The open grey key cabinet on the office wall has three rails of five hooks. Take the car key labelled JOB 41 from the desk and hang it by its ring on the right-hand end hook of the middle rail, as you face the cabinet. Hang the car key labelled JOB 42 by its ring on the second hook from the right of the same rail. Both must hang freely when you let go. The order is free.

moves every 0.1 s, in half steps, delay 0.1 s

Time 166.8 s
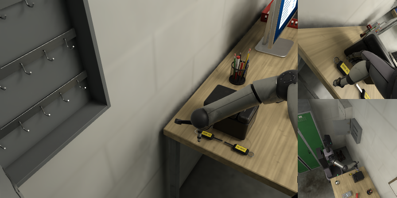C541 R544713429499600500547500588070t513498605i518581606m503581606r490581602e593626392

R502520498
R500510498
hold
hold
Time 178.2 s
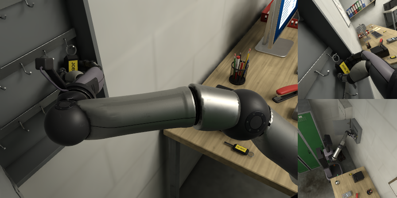C541 R456584368436516575577515562030t513516604i517559605m504557605r489555601e537589332

hold
Rt501511498i500494499m500496499r500499500
Rt500504500i500498500m500499500
Rt500499500i500501500m500501500r500501500
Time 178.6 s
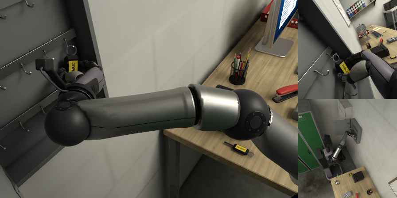C541 R456584368436516575577515562030t514515604i517559605m504557605r490555602e537589332

Rt500498500i500502500m500502500r500503500
Rt500497500i500503500m500503500r500504500
R502500498t500496500i500504500m500504500r500505500
Rt500490500i500512500m500514500r500514500
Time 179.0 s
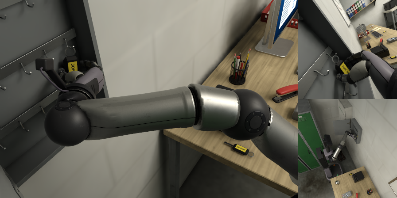C541 R456584368436516575577515562036t513512604i517562605m504559605r490558602e537589332

Rt499490500i500514500m500516500r500514501
Rm500513500r500513500
Rr500508500
hold
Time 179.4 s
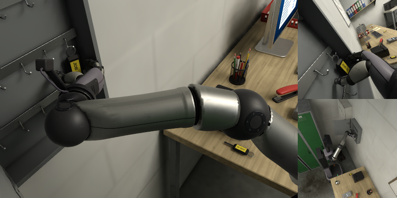C541 R456584368436516575577515562060t513502605i517576605m504574605r490573602e537589332

Rm500504500r500503500
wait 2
Rm500504499
Rm499504499
R506498497m499505499
R520498486
R540496472m500505500
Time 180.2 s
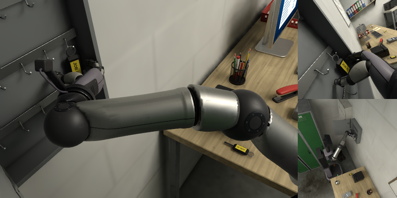C541 R455584368436516575577515562062t512502604i517576605m503575605r490577602e537589332

R568496452499500496500
R591500442497500493500
R603524454493500487500m500498500e584440515
R606550480491500483500m500497500e588446524
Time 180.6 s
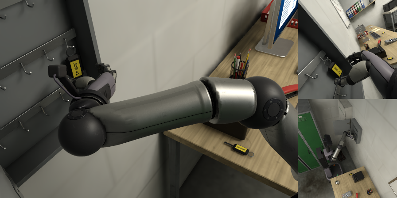C541 R464584362436517575577514562064t512502604i517576605m503580605r490577602e544582333

R595576517488500482500e579462540
R582594548486500480500
R573602565486500478500
R568606571486500478500
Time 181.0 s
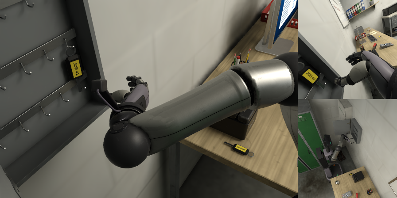C541 R480595362437527573578510562063t512502604i517576605m503577605r490577602e557575339

R566604569486500478500
R568604569486500478500
R568604567486500478500
R570604566483498477500
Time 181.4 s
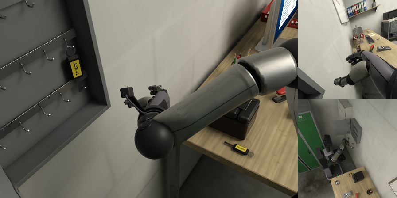C541 R491612374441539571578506562063t512502604i517576605m503577605r490577602e565576351

R570604566483498477500
R571602566483498477500
R571602564483496477500
R573602562483496477500
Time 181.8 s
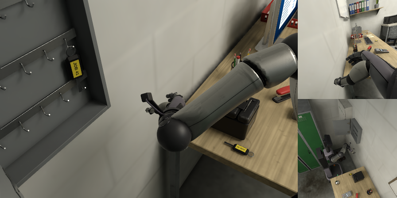C541 R504632387447554565578501563063t512502604i517576605m503577605r490577602e574581364

R575602561483496477500
R575602561481496475500e553550563
R576602559481496475500e554554561
R576602559481496475500
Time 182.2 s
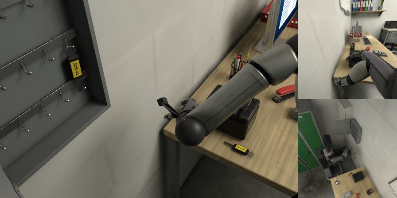C541 R515647396452565559576497565063t512502604i517576605m503577605r490577602e580586371

R578602558481494475500
R578600557481494475500
R581600554479494475500
R585600549479492473500
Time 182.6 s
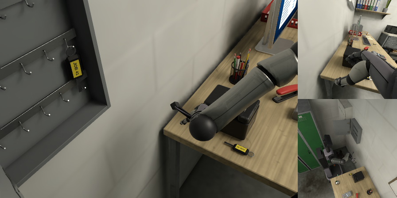C541 R528665406461577550573494568063t512502604i517576605m503577605r490577602e589594379

R587596541476490472500
R591594532474490472500
R595588519472488471500
R599582508470488471500e553518498
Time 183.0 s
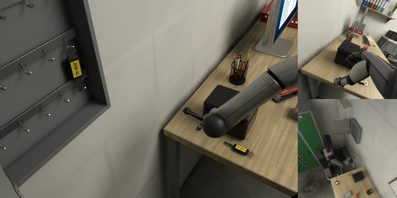C541 R544683414473590535568492573063t512502604i517576605m503577605r490577602e601603383

R600574493468486471500
R601568483468486471500
R597560474468484471500e507472482
R592554470469486473500e474450479
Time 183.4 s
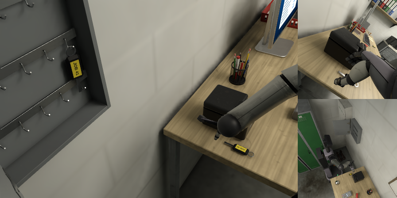C541 R561696412486598517561495579063t512502604i517576605m503577605r490577602e607603382

R578542471473488477500e454446480
R563530476478492482500e452458483
R538516485e466474490
R519508492493498495500
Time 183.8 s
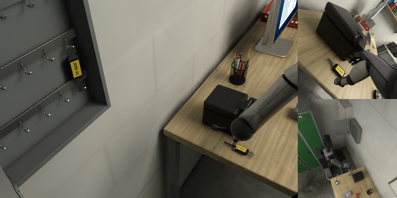C541 R573703408497600503555499583063t512502604i517576605m503577605r490577602e602597379

hold
hold
hold
R500498498
